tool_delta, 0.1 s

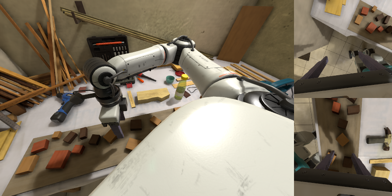R -110 385 208, 1 100 0, -10 0 100, 72. L -415 240 -145, 0 100 0, 68 0 73, 128. Base. Camera 465, 0 71 70, 100 0 0

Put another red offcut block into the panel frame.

R553483500500501501500 L500500500500500500500 B500500500
